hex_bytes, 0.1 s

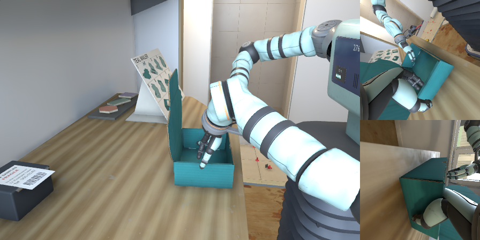R 73 394 834, -66 74 14, -15 5 -99, 10, tips 11 29 103, 17 51 104, 3 51 104. L 58 325 589, -32 95 -6, -8 -9 -99, 34, tips 12 -16 104, 18 -62 105, 3 -63 105. Base. Camera 416, 0 35 94, 100 0 0

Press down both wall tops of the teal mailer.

800800800800800800FFB800800800800800800800800800800800800800800800931800800800800800800800800800800800800
